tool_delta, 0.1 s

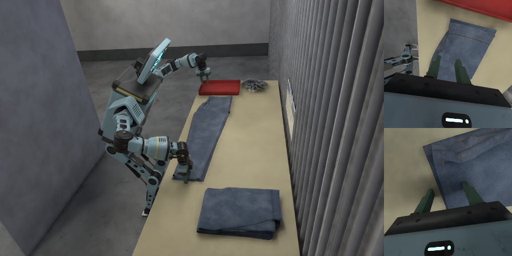R -143 1112 1215, 2 100 8, 22 -9 97, 70. L 11 947 2131, 9 100 -2, 97 -9 -23, 35. Base. Camera 1127, -6 54 84, 99 10 0

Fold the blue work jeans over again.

R500500504500500499499 L500501500 B500500500
